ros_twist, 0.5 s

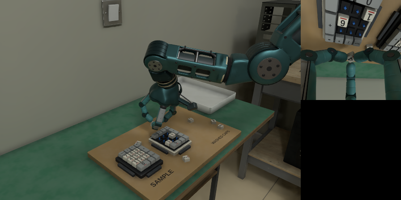R 561 6 935, 30 1 -95, 63 74 21, 15, tips 0 -16 137, 13 8 137, -13 8 137. Base. Camera 361 683 1350, 27 -86 -43, -95 -30 0

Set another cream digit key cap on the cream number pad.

twist: {linear: {x: -0.069, y: 0.057, z: -0.018}, angular: {x: -0.21, y: 0.46, z: 1.27}}
gripper: {position: 0.000}
thumb: {thumb_x: 0.000, thumb_y: 0.000, thumb_z: 0.000}
index: {index_x: 0.000, index_y: 0.000, index_z: 0.000}
middle: {middle_x: 0.000, middle_y: -0.002, middle_z: 0.000}
cmd_vel: {linear: {x: 0.000, y: 0.000}, angular: {z: 0.000}}
